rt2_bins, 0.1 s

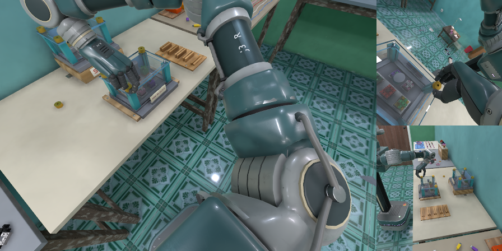R 497 -145 120, 0 1 -100, -90 -45 0, 20, tips 15 29 124, 23 64 125, 6 64 125, -10 40 65, -22 39 59. Base. Head -41 57. Camera 107 -48 454, 41 -36 -84, -65 -76 0

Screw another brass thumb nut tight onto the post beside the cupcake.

0 128 129 128 128 128 102 246 128 129 127 128 128 128 128 127 127 128 128 127 128 129 128 128 128 128 128 128
